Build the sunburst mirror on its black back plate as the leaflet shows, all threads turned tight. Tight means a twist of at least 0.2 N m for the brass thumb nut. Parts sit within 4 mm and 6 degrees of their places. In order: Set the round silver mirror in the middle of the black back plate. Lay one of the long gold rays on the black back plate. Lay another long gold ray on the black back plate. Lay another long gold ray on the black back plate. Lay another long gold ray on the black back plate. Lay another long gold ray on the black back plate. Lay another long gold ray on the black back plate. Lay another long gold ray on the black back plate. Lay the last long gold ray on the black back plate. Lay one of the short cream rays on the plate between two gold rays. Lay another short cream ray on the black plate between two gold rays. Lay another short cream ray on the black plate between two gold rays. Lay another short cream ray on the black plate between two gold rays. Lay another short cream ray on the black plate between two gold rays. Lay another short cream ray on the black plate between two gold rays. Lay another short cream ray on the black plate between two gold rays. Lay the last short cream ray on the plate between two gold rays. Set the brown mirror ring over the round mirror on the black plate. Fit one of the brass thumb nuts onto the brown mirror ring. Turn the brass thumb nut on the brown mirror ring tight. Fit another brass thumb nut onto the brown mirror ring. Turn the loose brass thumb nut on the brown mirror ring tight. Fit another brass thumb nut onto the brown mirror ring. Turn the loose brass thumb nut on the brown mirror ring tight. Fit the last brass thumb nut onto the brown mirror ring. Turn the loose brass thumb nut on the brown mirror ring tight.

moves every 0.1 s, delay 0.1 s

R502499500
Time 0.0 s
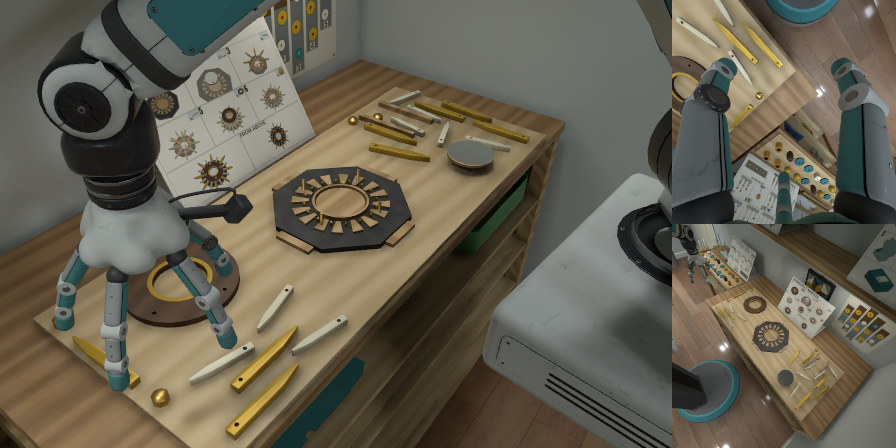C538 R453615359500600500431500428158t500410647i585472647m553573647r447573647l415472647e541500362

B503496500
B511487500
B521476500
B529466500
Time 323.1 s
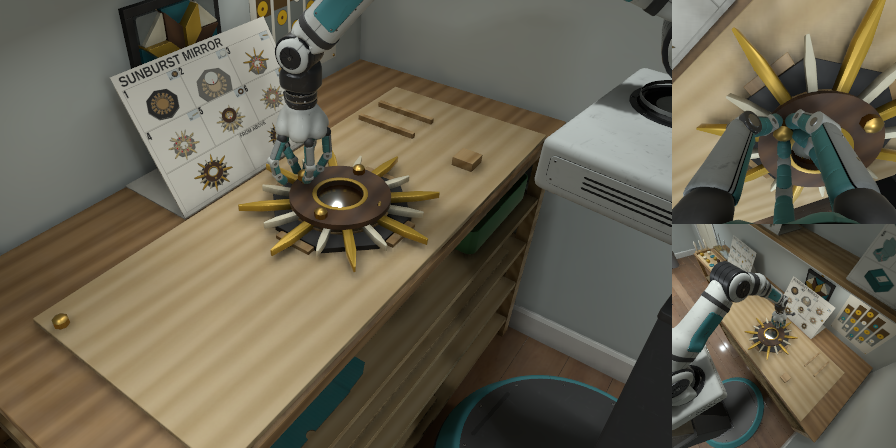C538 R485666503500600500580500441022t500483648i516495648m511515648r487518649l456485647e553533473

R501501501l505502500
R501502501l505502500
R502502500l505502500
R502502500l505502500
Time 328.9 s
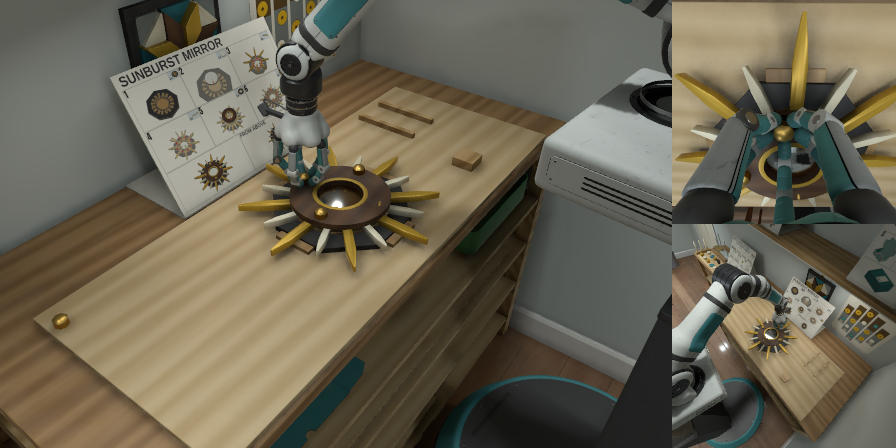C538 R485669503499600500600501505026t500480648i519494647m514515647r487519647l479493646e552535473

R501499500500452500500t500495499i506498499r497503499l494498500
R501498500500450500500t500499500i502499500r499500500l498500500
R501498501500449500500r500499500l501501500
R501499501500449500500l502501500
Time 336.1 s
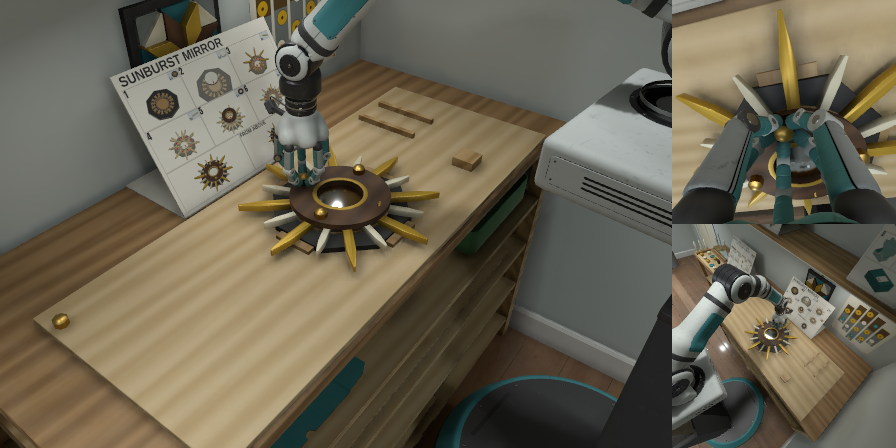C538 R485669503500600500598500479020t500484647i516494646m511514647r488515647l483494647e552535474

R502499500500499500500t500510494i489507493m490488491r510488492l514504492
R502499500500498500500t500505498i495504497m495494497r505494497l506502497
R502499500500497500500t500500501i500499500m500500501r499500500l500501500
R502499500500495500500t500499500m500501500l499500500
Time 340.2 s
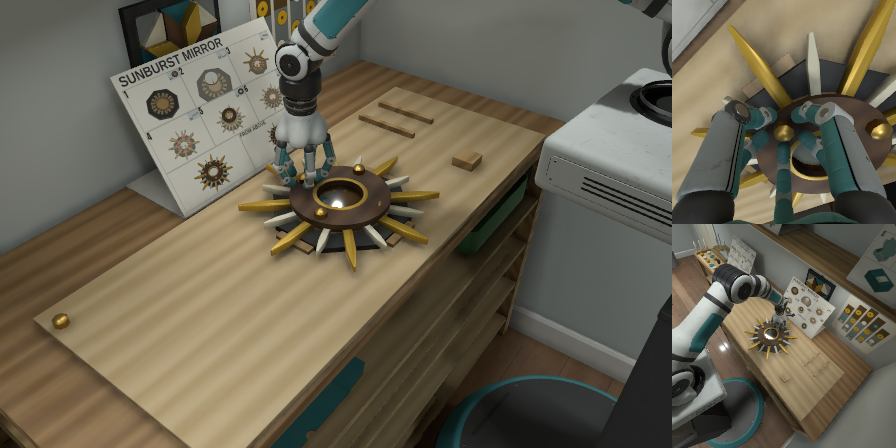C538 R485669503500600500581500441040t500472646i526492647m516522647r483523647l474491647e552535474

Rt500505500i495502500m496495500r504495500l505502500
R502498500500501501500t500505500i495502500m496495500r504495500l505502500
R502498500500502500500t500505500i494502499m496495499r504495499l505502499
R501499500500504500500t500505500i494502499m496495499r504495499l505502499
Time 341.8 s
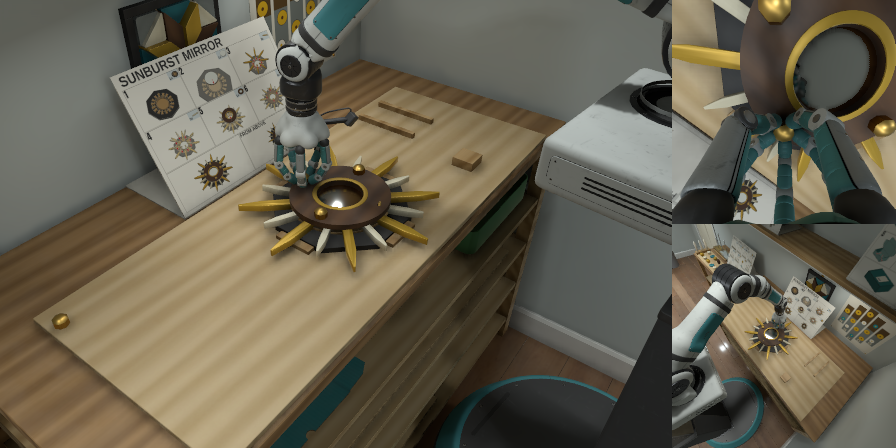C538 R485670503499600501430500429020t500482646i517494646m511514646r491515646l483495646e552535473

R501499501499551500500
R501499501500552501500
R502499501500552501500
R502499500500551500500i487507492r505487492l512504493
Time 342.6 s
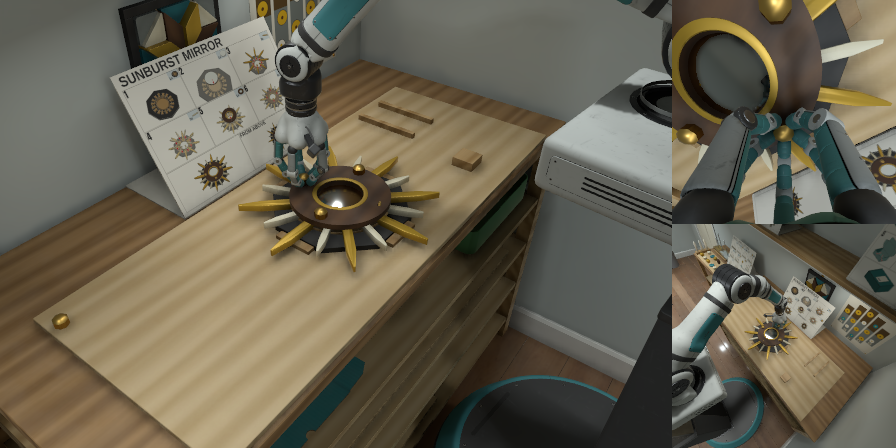C538 R485670503500600500429500570020t500481646i517494646m511514646r490514646l483494646e552535473

R502499501500552501500
R502499501500552500500
R502498500500551500500
R502498500500551501500
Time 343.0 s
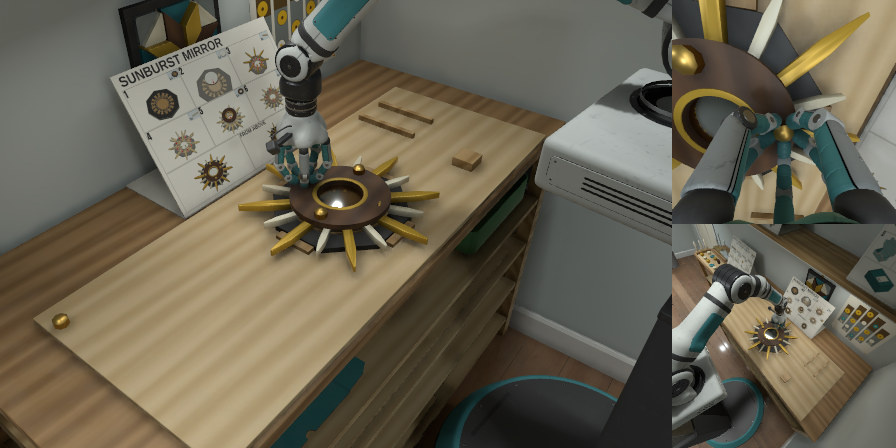C538 R485670503500600500499500600020t500481646i517494646m510514646r490514646l483494646e552535474

R502499500500551501500
R502499500500551500500
R502498500499551500500
R501498500499552500500
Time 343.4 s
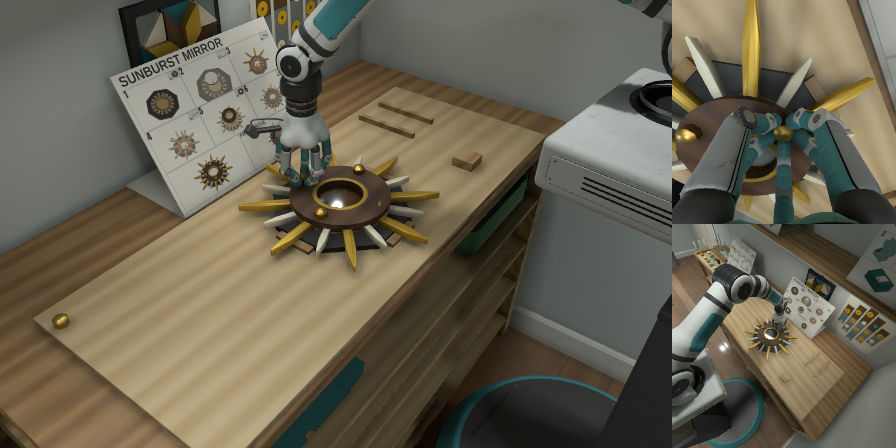C538 R485670503500600500570500572020t500481646i517494646m510514646r490514646l483494646e552535474

R501499500500552500500
R502498500500551500500
R502498500500550500500
R501499500500536500500
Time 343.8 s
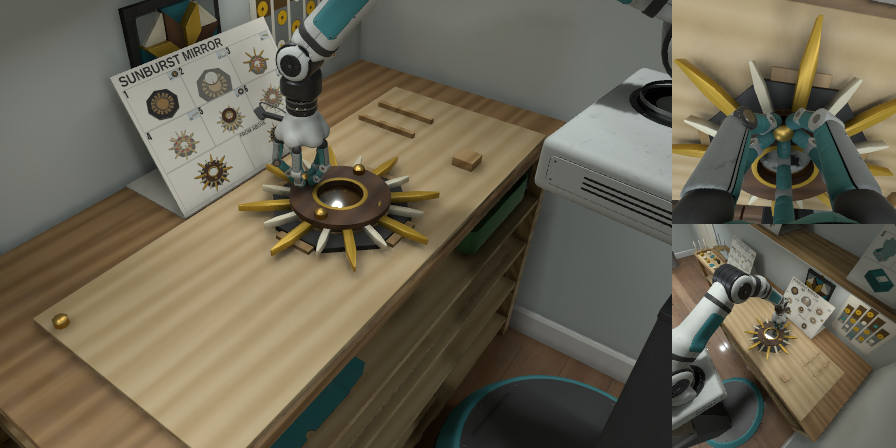C538 R485670503500600500600500502020t500481646i517494646m510514646r489514646l482494646e552535474

R501498500500515500500
Ri488507493m493487492r506488493l513505493
hold
hold
hold
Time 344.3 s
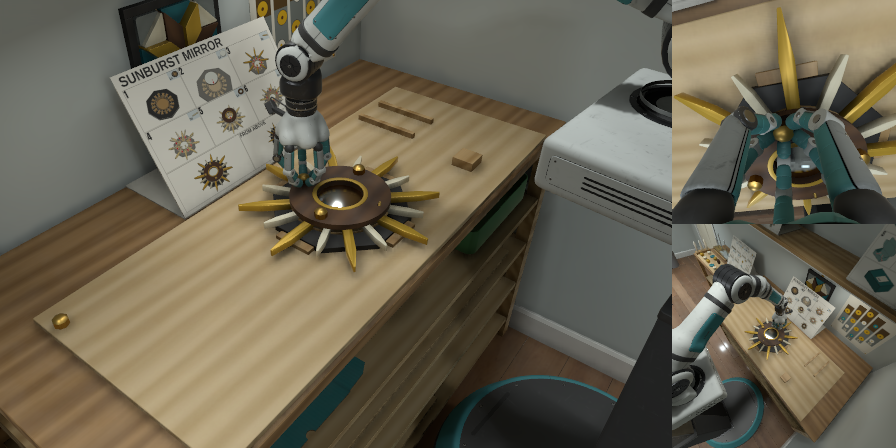C538 R485670503500600500598500479020t500482646i517495646m510514646r489514646l482494646e552535474

Rt500506497i492504495m495491495r504492496l509503495
R501498500500499500500t500501499i498501499m499498499r501498499l502501499
R501498500500497500500t500499500i501500500m501500500r500501500l499500500
R501499500500495501500
R501499500500488501500t500499500i501500500m500500499r500500499
R502499500500479500500t500499500m500500499r499500500l499500500
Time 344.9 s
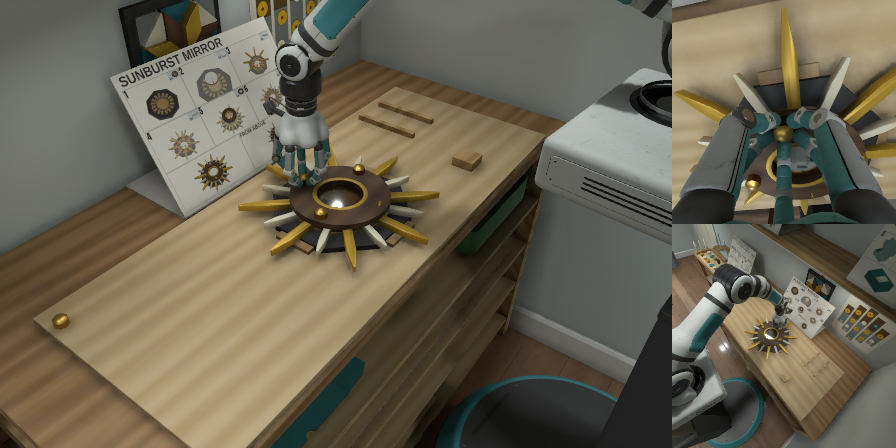C538 R485670503500600500598500482023t500480646i518494646m511516647r489516646l481494646e552535474

R502499500501468500500t500496500i503499500m502502500r498503500l497499500
R501499500501459500500t500494500i506498500m506507500r496506500l493498500
R501499500500453500500i506498500m505506500
R502499500500450500500i505498500
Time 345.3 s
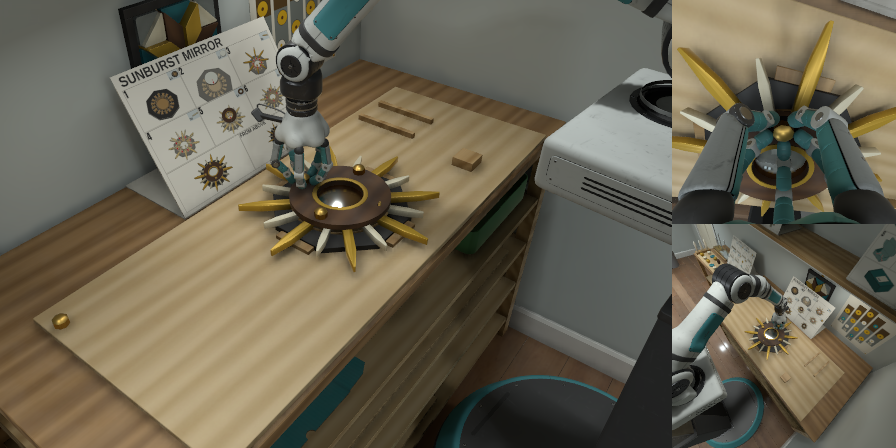C538 R485670503500600501596500529031t500476646i521494646m513519646r486519646l478493646e552535473

R502499500500449500500t500498500m501501500l499499500
R501498500500449500500
R501498500500450500500
R502499500500450500500
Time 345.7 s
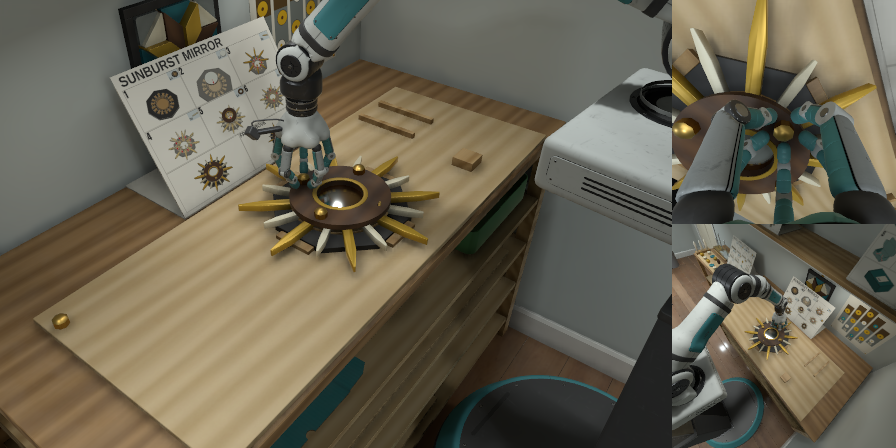C538 R485670503499600500556500583039t500473646i526492646m516522646r484522646l474492646e552535474

R502499500500449500500
R501499500500449500500
R501499500500449500500
R501499500500449500500
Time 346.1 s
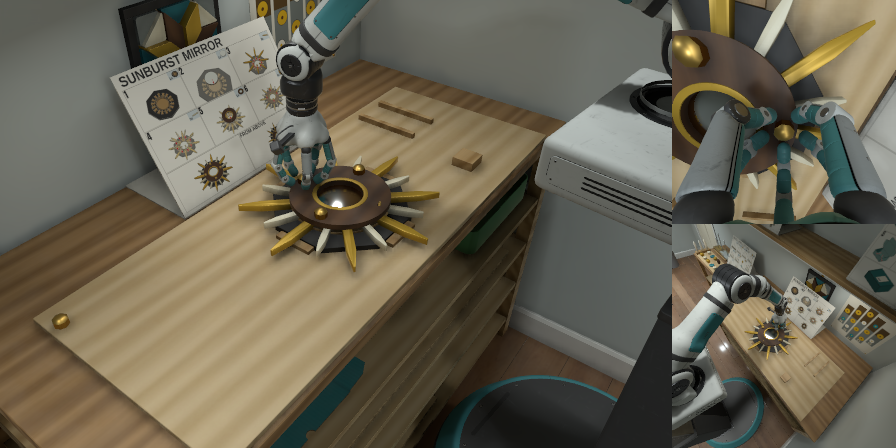C538 R485669503499600500483500598039t500472646i526492646m516522646r484522646l474491646e552535474

R501498500500450500500
R502498500501450500500
R502499500501449500500
R501499500500449500500
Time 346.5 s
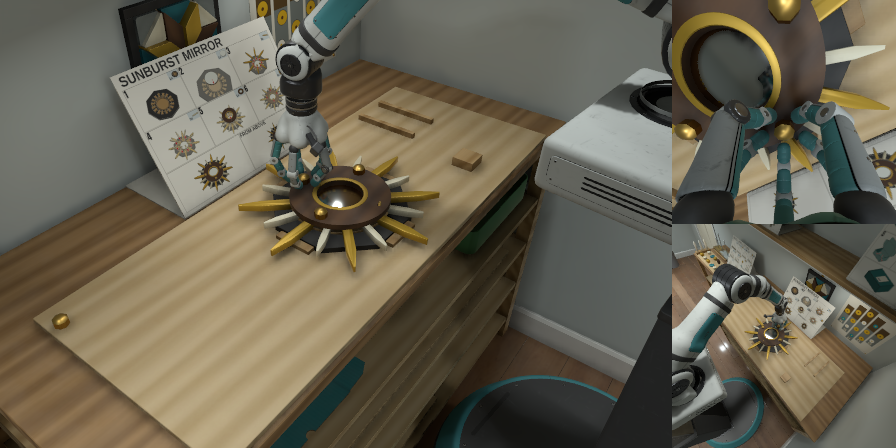C538 R485669503499600500414499550039t500472646i526492646m516522646r484522646l474491646e552535474

R501499500500449500500
R501499500500449500500
R501498500500449500500
R501498500500450500500
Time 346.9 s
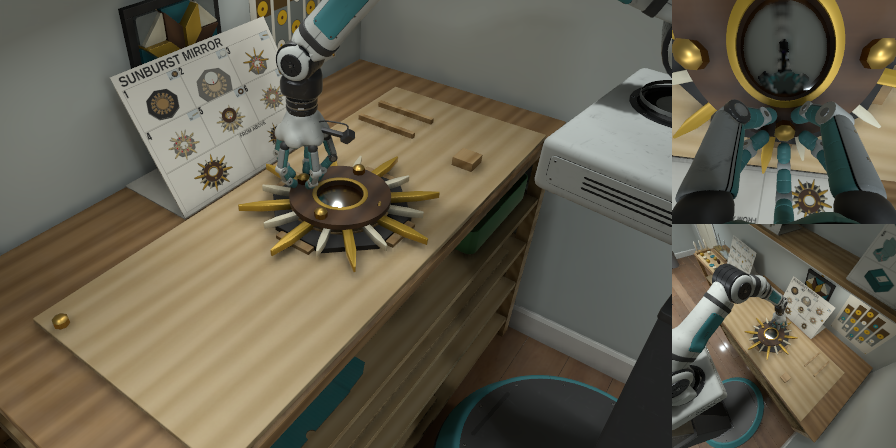C538 R485669503499600500403500475039t500472646i526492646m516522646r484522646l474491646e552535474

R502499500501450500500
R502499500501449500500
R501499500500449500500
R501499500500449500500
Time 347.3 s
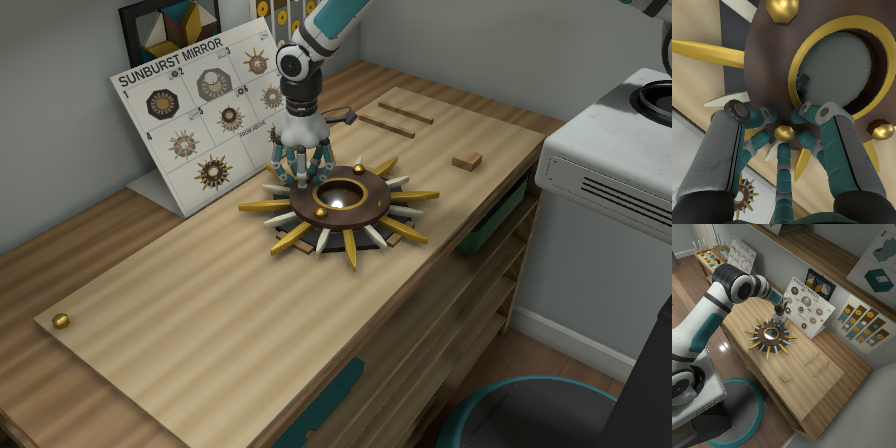C538 R485669503500600501449500414039t500472646i526492646m516522646r484522646l474491646e552535474

R502499500500449500500
R501498500500450500500
R501498500500450500500
R501499500500449500500
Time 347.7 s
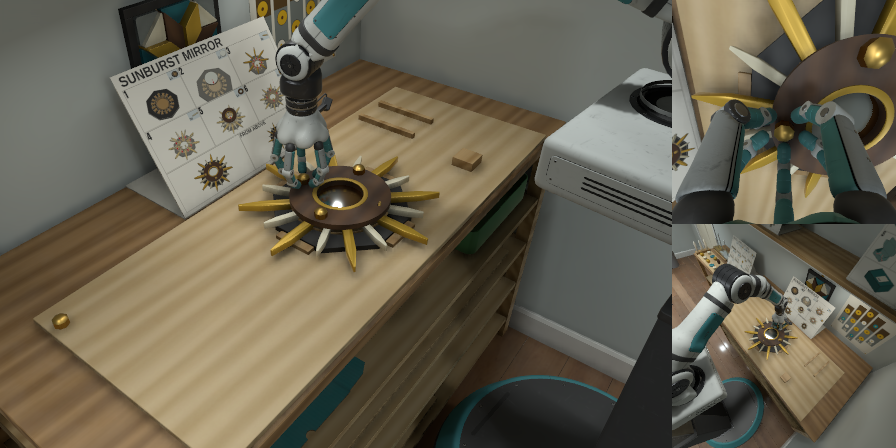C538 R485669503500600500523500403039t500472646i526492646m516522646r484522646l474491646e552535474

R502499500500450500500
R502499500500465501500
R501498500500485501500
hold
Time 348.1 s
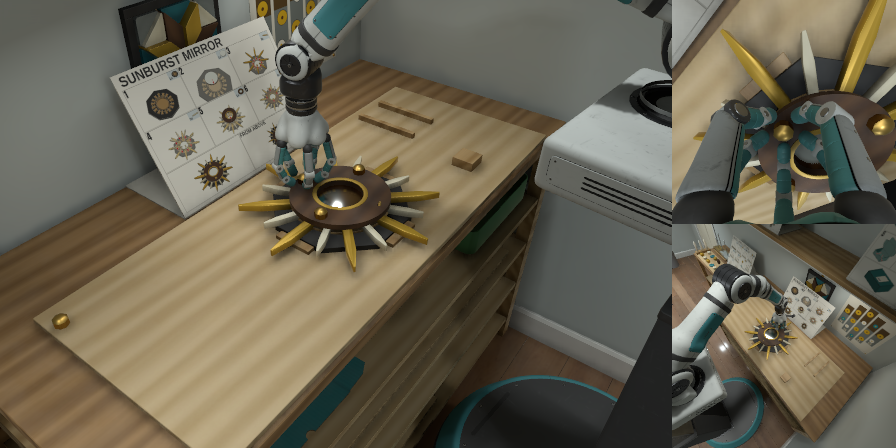C538 R485669503500600500579500439039t500472646i526492646m516522646r484522646l474491646e552535474

hold
hold
R502499500500501500500t500503500i497501500m498497500r502498500l503501500
Rt500504500r502497500l504502500
R501499500500501500500i496501500m497496500
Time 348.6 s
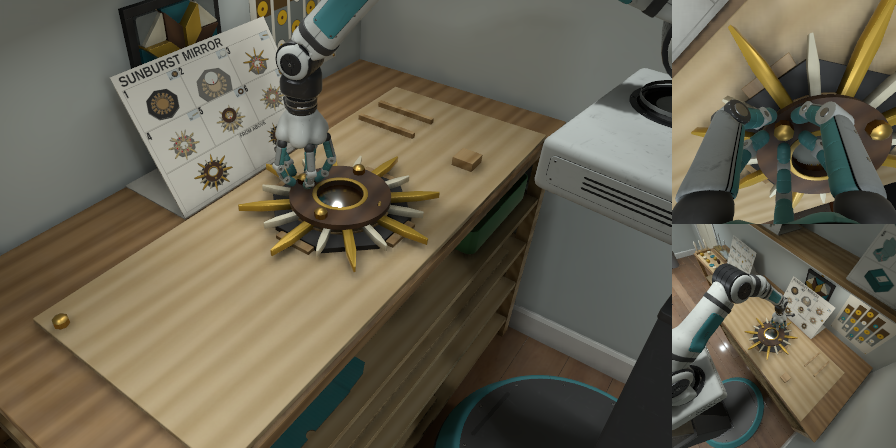C538 R485669503500600500581500441038t500473646i525492646m516522646r484522646l475491646e552535474

R501499500500502500500t500504500i496501500m497496500r502497500l504502500
R501499500500504500500i496501500m497496500r502497500l504501500
R501499500500509500500t500504500i496501500m497496500r502497500l504501500
R501499500500517500500t500504500i496501500m497496500r503497500l505501500
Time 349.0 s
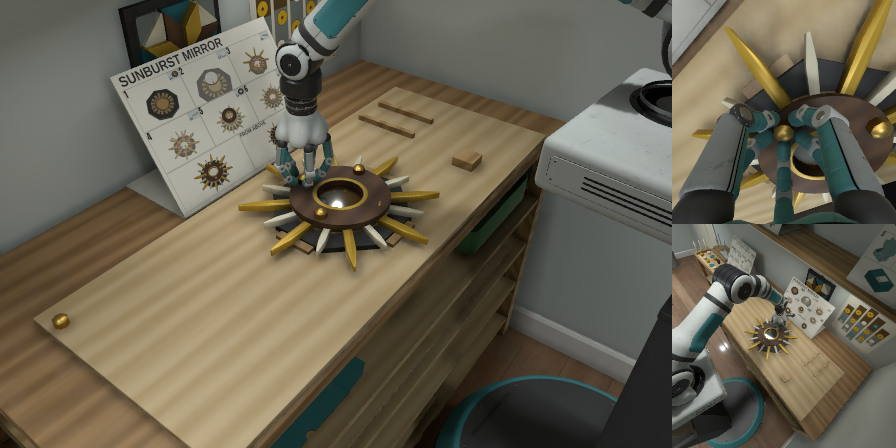C538 R485669503500600500579500438028t500478646i521493646m512517647r487518646l479493646e552535474

R502499500500529500500t500504500i496501500m500499500r503497500l502501500
R501499500500540501500t500504500i496502500m500500499r499500500l500500499
R501500500500547501500t500502499i497502498m496496497r501497498l505501497
R502500500500550500500t500505497i492503495m491490494r505491495l511503495
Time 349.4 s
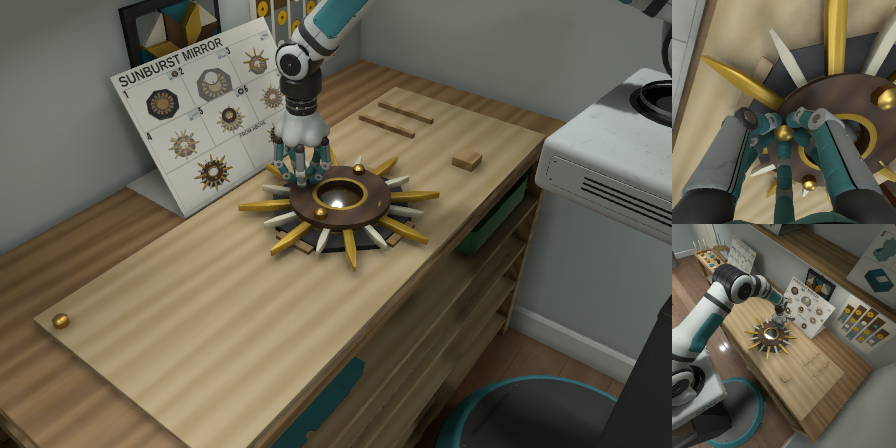C538 R485669503499600500546500411024t500482647i518494647m513516647r489517647l481494647e552535474

R501500499500551500500t500508494i486504491m488486491r509486491l515505492
R501499499500552500500t500509495r509487492l515505492
R501499500500552500500i487505493
R501499500500551500500l514506493
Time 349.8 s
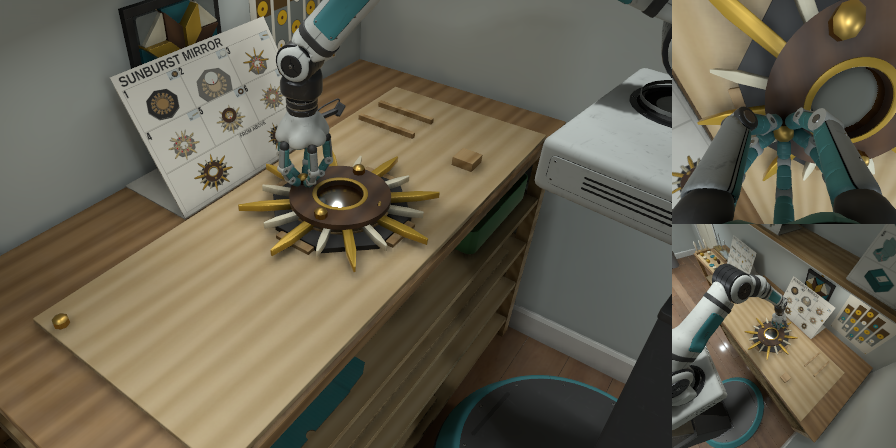C538 R485670503500600501471500404020t500482645i516494646m511514646r489515646l483494646e552535473

R501498500500551501500
R501498501499551501500m489489492l513507493
R501499501499551500500
R501499501500552500500
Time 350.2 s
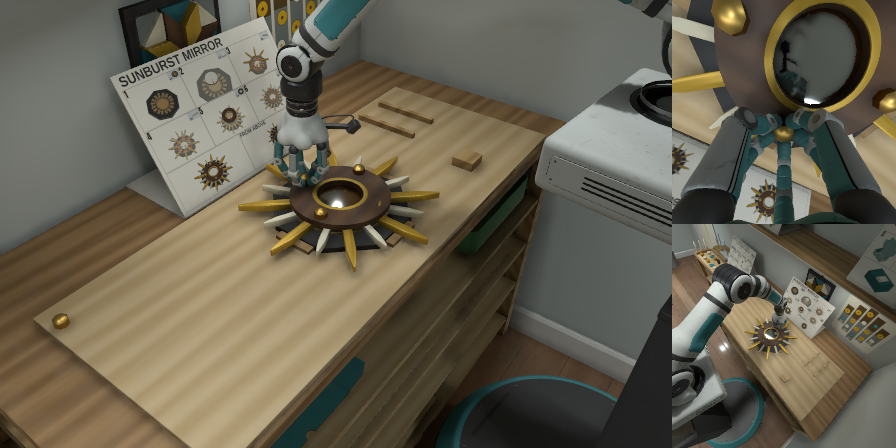C538 R485670503499600500412500452020t500483645i516494646m511514646r489515646l483494646e552535474

R501499500500552500500
R501499501500551500500
R501499501500551501500
R501498501500551501500
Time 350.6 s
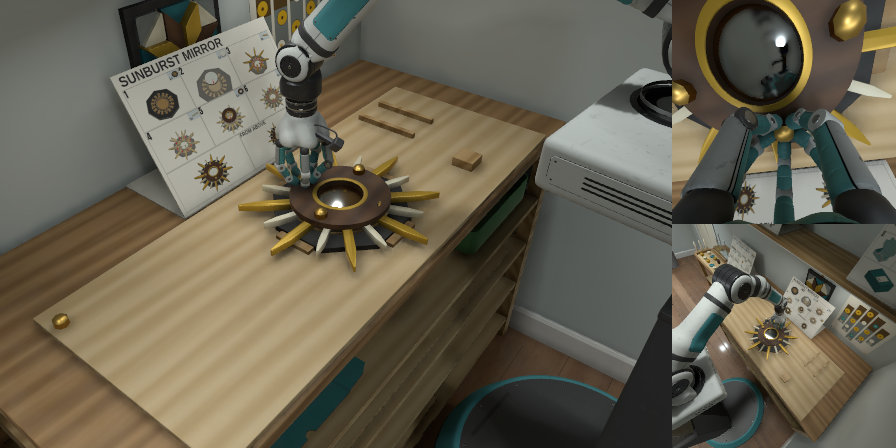C538 R485670503500600500404500528020t500483645i517494646m512514646r490515646l483494646e552535473

R501498501500551500500
R501499501500551500500
R502499501500552501500
R502499501500552501500
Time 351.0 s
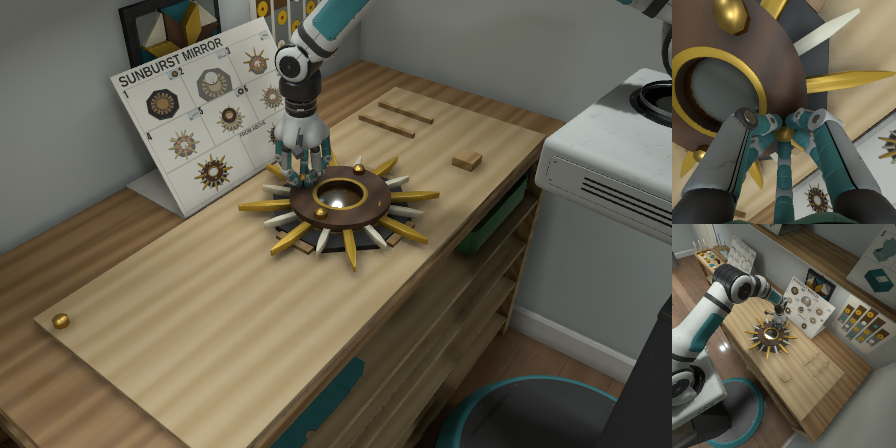C538 R485670503500600500452500588020t500483645i516494646m512514646r490515646l483494646e552535473

R502499501500551500500
R502499501500551500500
R502499501500551501500
R502498501500551501500
